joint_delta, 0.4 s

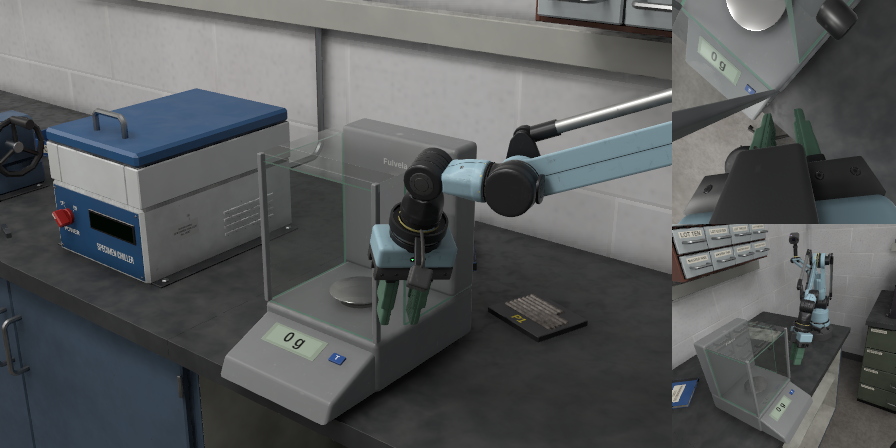R joints -60 18 112 -11 75 56, 264 381 150, 28 13 -95, 12 -99 -10, 27. Camera -849 522 724, 93 -5 -38, -7 -100 -2

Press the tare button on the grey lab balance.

R469648485506568705473
